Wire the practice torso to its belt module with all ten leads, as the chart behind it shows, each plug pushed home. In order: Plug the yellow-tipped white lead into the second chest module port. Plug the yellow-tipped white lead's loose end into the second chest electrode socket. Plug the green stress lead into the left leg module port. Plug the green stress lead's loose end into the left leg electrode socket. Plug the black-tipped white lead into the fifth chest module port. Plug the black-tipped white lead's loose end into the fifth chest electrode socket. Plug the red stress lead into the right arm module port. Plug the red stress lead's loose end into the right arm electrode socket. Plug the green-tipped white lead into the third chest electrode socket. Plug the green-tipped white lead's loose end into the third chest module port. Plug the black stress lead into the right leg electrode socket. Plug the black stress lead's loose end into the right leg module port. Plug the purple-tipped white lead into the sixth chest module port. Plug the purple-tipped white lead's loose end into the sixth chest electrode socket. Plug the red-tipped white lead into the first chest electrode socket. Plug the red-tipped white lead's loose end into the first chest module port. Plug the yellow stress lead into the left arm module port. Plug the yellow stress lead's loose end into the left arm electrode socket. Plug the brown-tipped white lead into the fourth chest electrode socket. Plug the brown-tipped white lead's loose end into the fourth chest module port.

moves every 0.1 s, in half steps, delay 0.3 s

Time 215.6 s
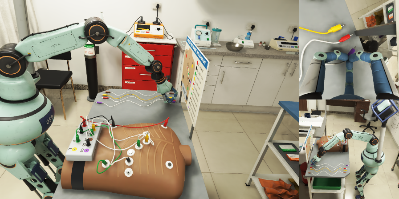C530 R541647508550586505552474418002t500489632i506504630m493505632e440546481

hold
hold
hold
hold
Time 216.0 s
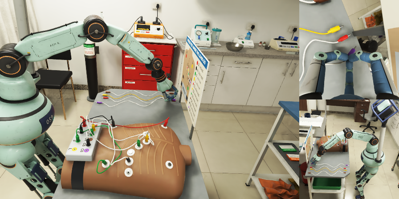C530 R541644508550586505552474418002t500489632i506503630m493505632e440544481

R497480495501500497500
R494460490
R484446477499502503500
R475440464497504507500
R465436447495508510500t500504498i497499498m505496496
R457438435492510514500t500505497i496498497m506496495
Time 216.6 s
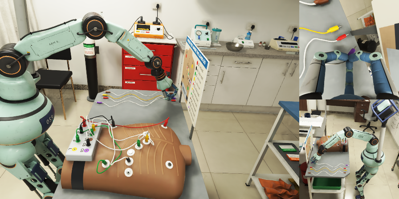C530 R540640507551586505551474418002t500489632i506503630m493505632e438540480

R451444429492510517500i495497497m507495495
R449450426491512520500t500506496i494497496m508494494
R449454421490514522500t500507495i493497495m509493492
R447458418491514524500t500508495i492496494m511493491
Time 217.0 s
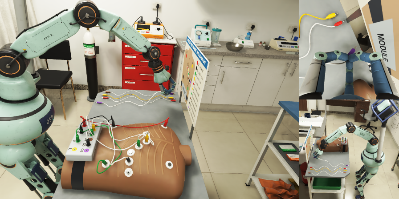C530 R532627495545589499549474417001t500490632i506503630m493505632e432526475

R444464417492514526500
R446464416492514526500
R446468416494516528500
R446470416495516529500
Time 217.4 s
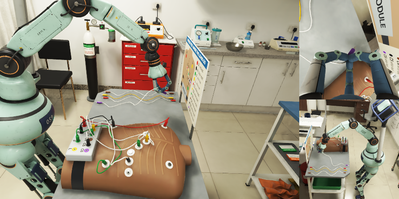C530 R521617478531594490545476414001t500490632i506502630m493506632e426516468

R446472413497518530500
R446474413500518531500
R445478414501518532500
R445478412501520532500
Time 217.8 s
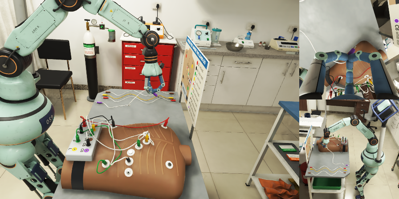C530 R508610460511598484539481410001t500490632i506502630m493506632e423511461

R445480412504522533500
R445482412507522531500
R444482410509522530500
R444484410509522530500
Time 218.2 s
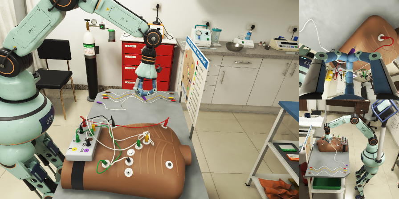C530 R495604440487598485530489405001t500490632i506502630m493506632e423511453

R445486412511522529500
R443486408514524527500
R443488408515524524500
R443490411514524522500
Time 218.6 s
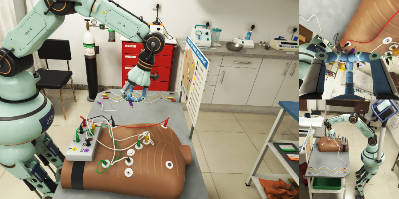C530 R482600422464593495515501401001t500490632i506502630m493506632e424514442

R443492411514526519500
R442496409513526518500
R442504409513524513500t500507496i493497496m509493493
R443512415512522512500t500508495i492496495m510492492
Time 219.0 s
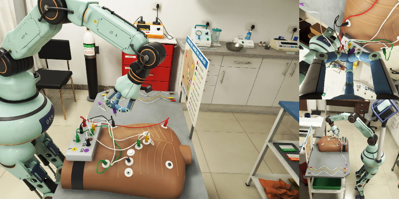C530 R469597402449585513495513401001t500490632i506502630m493506632e425519428

R451528429509520511500t500506496i495498497m508494494
R466546448504514510500i494497496m509493493
R481556469503508508500m508493494
R493554488504502507500
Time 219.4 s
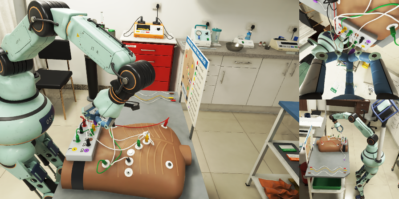C530 R456597383445577532475522406001t500490633i505502631m493506633e423526412

R499544498504500507500
R502532499
R500518500
hold
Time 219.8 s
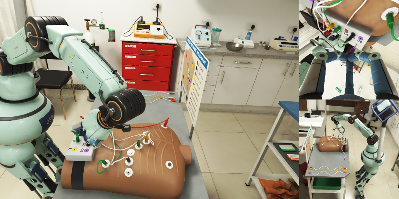C530 R451608375443572539467523409001t500490633i505502631m493506633e423536404

hold
hold
hold
hold
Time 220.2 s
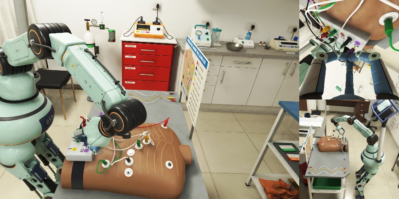C530 R451613375442571540467523409001t500490633i505502631m493506633e425539403

hold
hold
hold
R503504501
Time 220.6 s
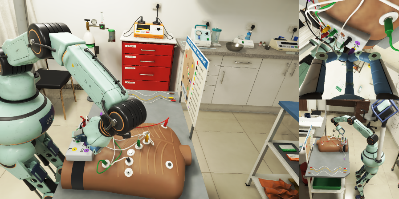C530 R451613375442571539467523409001t500490633i505502631m493506633e425539403

R504508500497500499500
R504510500494500499500
R504508500494500499500
R500506500
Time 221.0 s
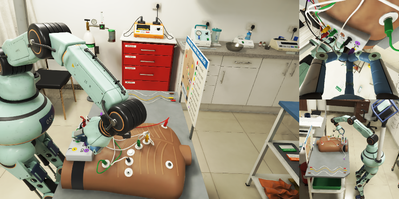C530 R451613375442571539467523409001t500490633i505502631m493506633e425539403

R496506500
R494504501
R496502500
R496502500
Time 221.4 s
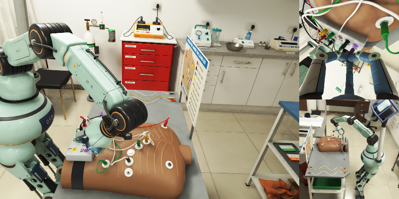C530 R452615375442573537467521408001t500490633i505502631m493506633e425539404

R496502500
R496502500
R496504500
hold
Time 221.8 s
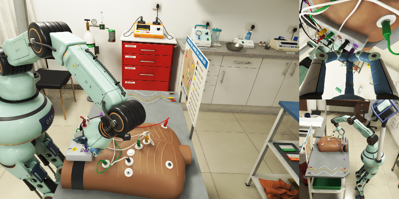C530 R451616376442573537467521408001t500490633i505502631m493506633e425538404

R502504499
hold
R503506501t500507496m509493493
R504506500t500508495i493497495m510493492
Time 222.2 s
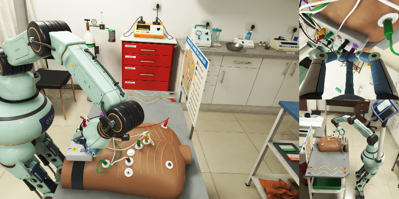C530 R450616376442573537467521408001t500490633i506502631m493506633e424538404

R504506500i492496494m511492491
Rt500509494i491496493m512492490
hold
hold
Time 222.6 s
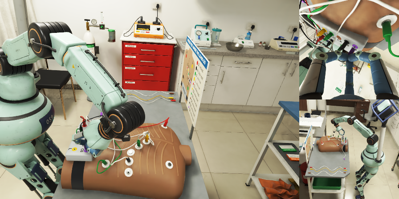C530 R451617376442573537467521408001t500490633i505502631m493506633e425539404

R500502500
R500504500
R500508500
R498510501
R498512501
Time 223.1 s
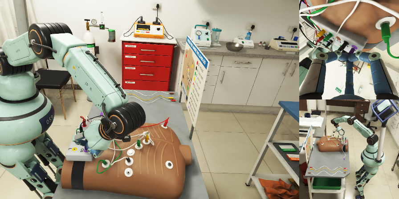C530 R451617376442573537467521408000t500490633i505502631m493506633e425539403

R500514500
R500516500
R498516501
R498514501
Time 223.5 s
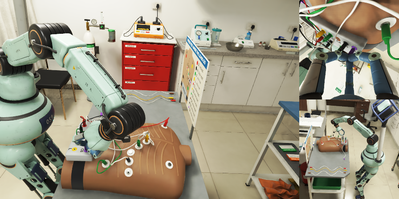C530 R451618376442573537467521408000t500490633i505502631m493506633e425539403

hold
hold
hold
hold
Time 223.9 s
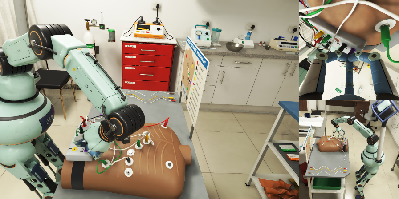C530 R451619376443573537467521408001t500490633i505502631m492506633e425540403

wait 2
R500506500t500507495i493497495m510493492
R502500499t500500498i501501499m502497496
R502498499t500492499i509506501m493503498
R502496499t500490500i512508502m490505500
R506480501499498498500t500491501m489505501
R508462505501496497500m494503501
R506452525506486491500
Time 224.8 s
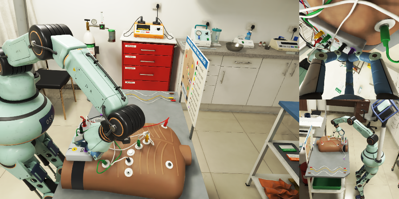C530 R451619375443573537467521408004t500488632i507504630m492506632e425540403

R504454549513472483500
R501466570516462476500
R496482578519458474500
R495494576521454473500
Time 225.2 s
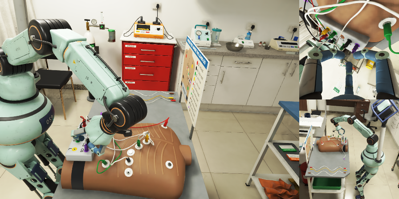C530 R452612378443574536472523407024t500480632i517510633m482510632e424535406

R494502570520454471500
R493504565520456471500
R492506564522456470500
R493508561523456472500
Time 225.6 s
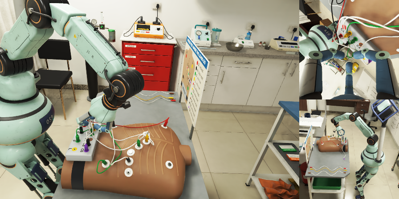C530 R452608394448580528509538408025t500479633i517510633m482510632e420518419

R493510556521456473500
R494512555520456471500
R493512556520456471500
R491514555520456471500
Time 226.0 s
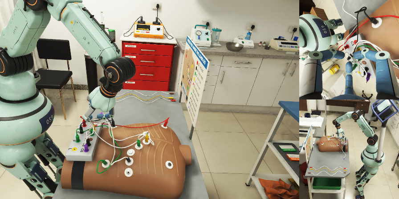C530 R451609408457587525548545424025t500479633i517510633m482510632e414508428

R492516552522454470500
R493518554523454472500
R493518554521456473500
R493520554520456471500
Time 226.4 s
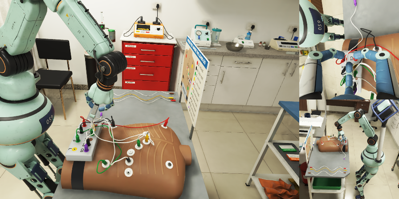C530 R449612420468591525578540453025t500479633i517510633m482510632e408501434

R493522554522454470500
R493526554522454470500
R491528555522454470500
R493532556520456471500
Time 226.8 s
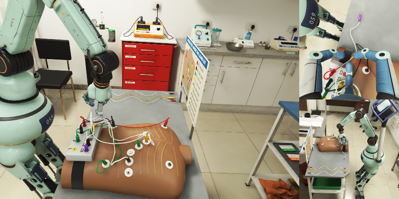C530 R448617432478593530596526489025t500479633i517510633m482510632e405498439

R492538559520454471500
R491546562522454470500
R491552562521456473500
R493558556517464478500
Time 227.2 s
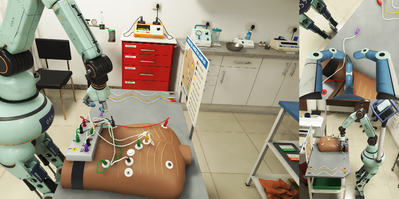C530 R447623444487592538597503526025t500479633i517510633m482510632e405498441

R496560550513476483500
R495554538506488491500
R494548528502496496500
R497538518
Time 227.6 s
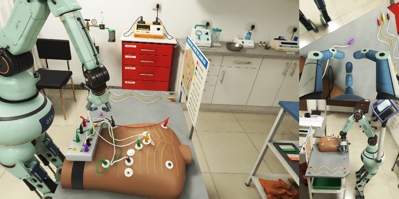C530 R445634458490588547582480554025t500479633i517510633m482510632e412503442

R499528510
R500514504
hold
R500500500
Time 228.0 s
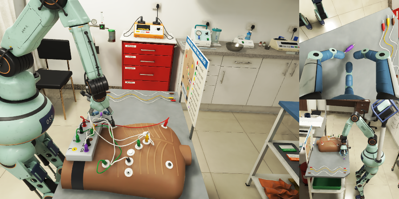C530 R444645465491587549578475558025t500479633i517510633m482510632e420509442

hold
hold
R497508507
R497516514501498502500
R497522514
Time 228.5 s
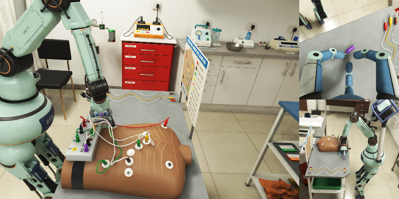C530 R444647465492587549578475558025t500479633i517510633m482510632e421511442

R498522508
R499520506
R499514503
R501508502
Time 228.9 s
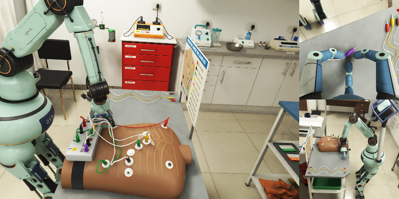C530 R444651468490587549577476558025t500479633i517510633m482510632e424513443

hold
R500502500
Rm499500501
Rt500505501i496497500m503498501
R500504500
R501506502i496497500m503497501
R501506502t500504501i495497500m503497501
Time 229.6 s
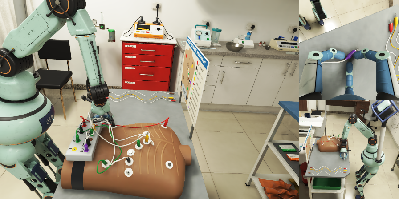C530 R443653468491587549577476558024t500480632i517510633m483511632e426515443

R501508502t500504500i498499500m503497500
Rt500504500i499500500m504497500
R501510502t500499500m504497500
Rt500498500m504497500
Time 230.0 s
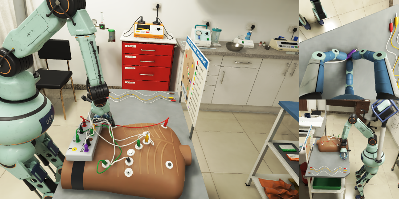C530 R444653468491587549577476558014t500486632i514507633m487509632e426515443

Ri500499500m504497500
hold
Rt500501500i499500500m501499499
Rt500503499i495498498m503497497
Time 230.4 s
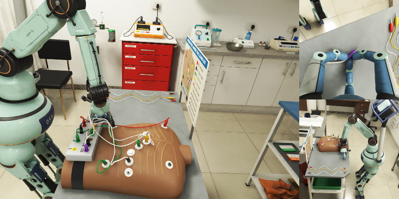C530 R443653468490587549577476558010t500487632i514508632m492506632e426516443

hold
R501506502
R500500500
R501490497500500500500i497498499
R501482497i499499500m504497497
R499476498t500503499i498499499m505497497
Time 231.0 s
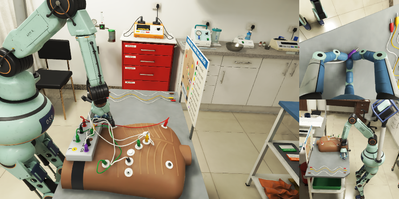C530 R443653468490587549578476558008t500487632i513507631m493505632e426516443

R500476500m504497497
R500476500
R500482500t500503499i498499500m504496497
R500486500
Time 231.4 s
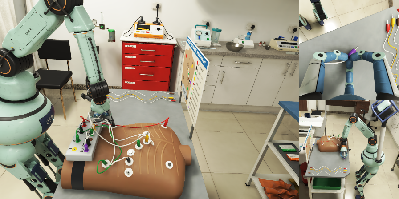C530 R443649468491587549578476558004t500488632i510506630m494505632e424513443

Rt500504498i497498499m505495496
Rt500505497i496498498m507494494
Rt500506497
Ri496498498
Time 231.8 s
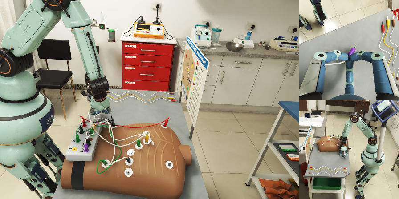C530 R444646468491587549578476558003t500489632i509505630m494505633e421510444

Rm508493494
hold
hold
hold
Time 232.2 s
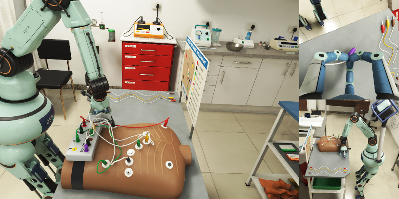C530 R444646468490587549578476558002t500490632i508504630m494506633e421510444

R500480500
R500456500
R499438498499500498500
R501428497
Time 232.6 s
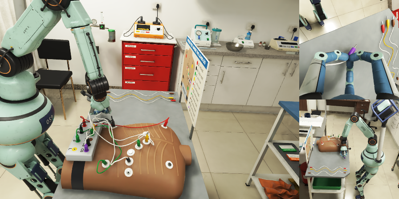C530 R444645468490587549578476558002t500490632i508504630m495505633e421510444

R503414493498500497500t500507496i495498497m509493492
R504402491496500493500i494497496m510492491
R502400487495500491500t500508495i493497495m511491490
R502400485495500491500i492496495
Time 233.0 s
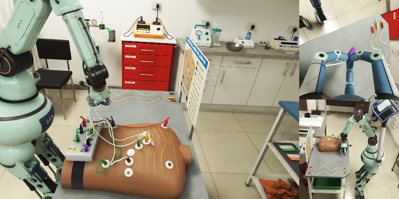C530 R444631467492587548577475558002t500490632i508504630m495505633e411501446

R506400480495502491500t500508495
R509402476495502491500m511490490
R511400472494500490500
R509404469493500488500
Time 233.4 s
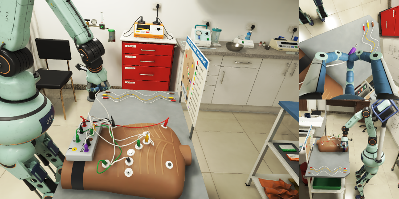C530 R445608464498590544576472559001t500491632i507502630m495506633e390489449

R511406465494502487500
R514408458494502487500
R516412453493502488500
R519414446492502486500
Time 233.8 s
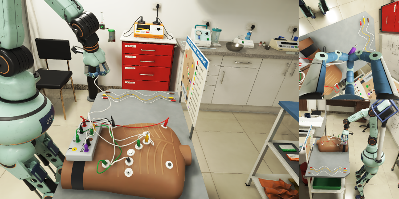C530 R447586457507592540574468560000t500491633i507502630m495506634e373484453

R520420441492502486500
R521426435492502486500
R524434429492502486500
R526440420492502484500
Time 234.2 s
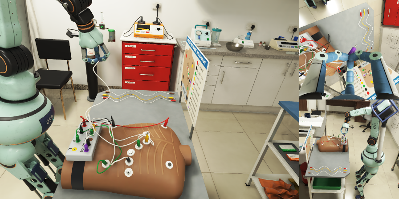C530 R450567446517592534571464560000t500491633i507502630m495506634e363483456

R527450415492502484500
R528460412491502485500
R529474407491502485500
R531488406491502485500
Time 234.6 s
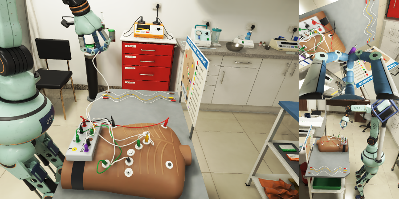C530 R456552429528592529568460561000t500491633i507502630m495506634e364483456

R533502405491504485500
R533512405491504485500
R531524406491502485500
R530538408491502485500
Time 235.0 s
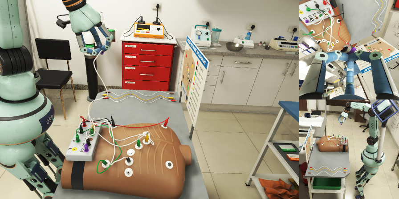C530 R463547408539589522564457563000t500491632i507502630m495506634e370484451

R529548414492504484500
R528556417493504485500
R527562422492504486500
R528570427492504486500
